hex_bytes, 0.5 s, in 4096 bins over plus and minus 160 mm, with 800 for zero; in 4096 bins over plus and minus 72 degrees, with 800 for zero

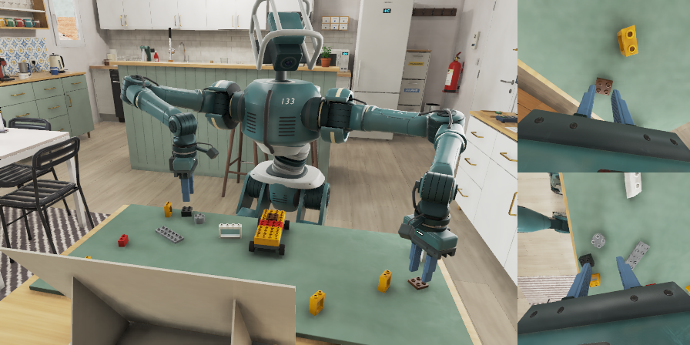R -205 436 938, 1 100 -1, -1 -1 -100, 46. L 376 497 660, 1 100 1, -33 0 94, 29. Base. Camera 546, 0 36 93, 100 -1 0

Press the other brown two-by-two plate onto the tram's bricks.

5B277D8118057FC7E8960800800800800800800BBD800800800
